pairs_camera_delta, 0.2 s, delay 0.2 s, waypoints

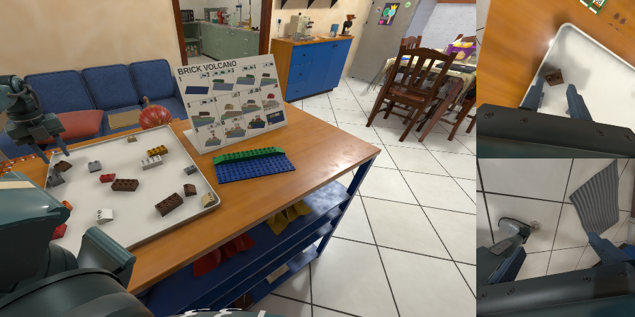R 281 806 292, -22 94 27, 21 32 -93, 110. L -570 -9 613, 0 79 62, 66 -46 59, 40. Base. Head 30 39. Camera 1293, 0 -78 -63

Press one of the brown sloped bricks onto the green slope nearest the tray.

L: position x=+0 y=+6 z=+4 rotation rx=+0.0 ry=-14.2 rz=-11.1 | base forward=+0 left=+0 turn_left=+0.0 | head pan=-0.8 tilt=-0.1
